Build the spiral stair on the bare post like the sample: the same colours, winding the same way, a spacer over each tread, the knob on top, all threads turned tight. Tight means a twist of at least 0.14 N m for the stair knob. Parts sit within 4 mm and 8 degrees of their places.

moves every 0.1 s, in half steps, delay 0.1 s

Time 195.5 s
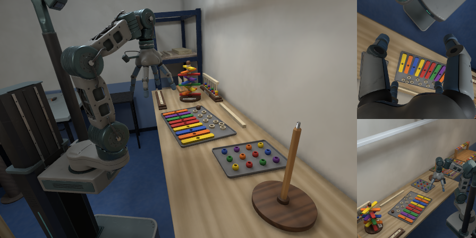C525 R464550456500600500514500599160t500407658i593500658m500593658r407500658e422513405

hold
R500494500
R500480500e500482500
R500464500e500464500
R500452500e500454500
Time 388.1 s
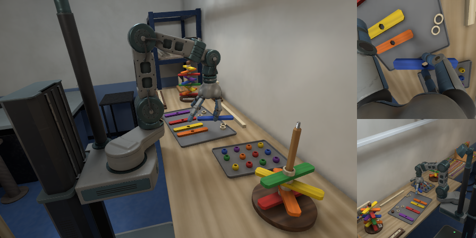C525 R528589460500600501558500418140t500374636i532500664m500532664r374500636e463500442

R521456419499538502500
R521454419500538500500
R522454417500538500500
R523454418497538501500
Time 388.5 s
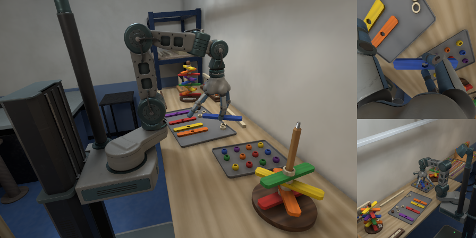C525 R532579443500600501533501406140t500374636i532500664m500532664r374500636e461500438

R525456419497538501500
R523456418500538500500
R523456418500538500500
R524456416500538500500
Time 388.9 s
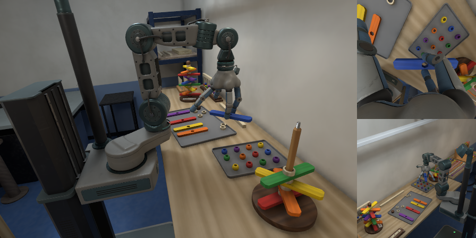C525 R537570426500600501506501400140t500374636i532500664m500532664r374500636e465500435

R526456417498538499500
R524456416498538499500
R524456416500538500500
R527456415500540500500
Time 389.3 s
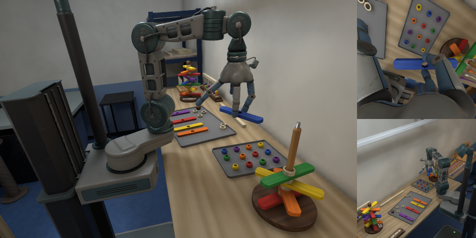C525 R542560409500600500478500402140t500374636i532500664m500532664r374500636e472500430

R527456415500540500500
R526456417500538500500
R525456414500538500500
R527456411500538500500
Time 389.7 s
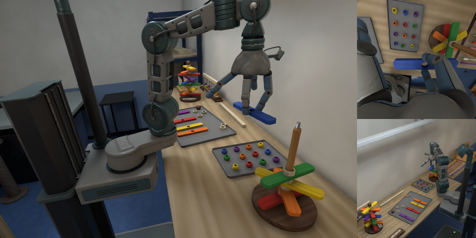C525 R547551391500600500452500412140t500374636i532500664m500532664r374500636e482501422

R527458411500538500500
R527468411500538500500
R527478411498536499500
R524490416498534499500
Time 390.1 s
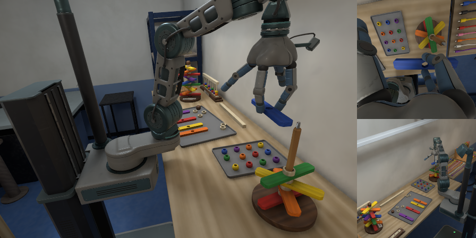C525 R553543373500600501429500429140t500374636i532500664m500532664r374500636e494503409

R520500430500528500500
R515506450500520500500
R508506469500512500500
R504502486498506499500
